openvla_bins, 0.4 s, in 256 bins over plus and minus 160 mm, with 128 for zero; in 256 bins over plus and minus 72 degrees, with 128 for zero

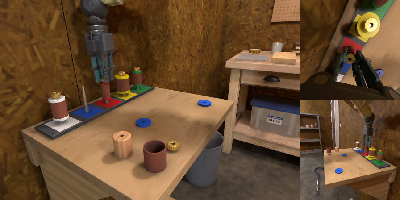R -165 -83 693, 4 93 37, 92 11 -38, 25. Base. Camera 1165, -4 -93 -37

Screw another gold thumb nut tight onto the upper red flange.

129 128 127 131 192 154 35 128 128 128
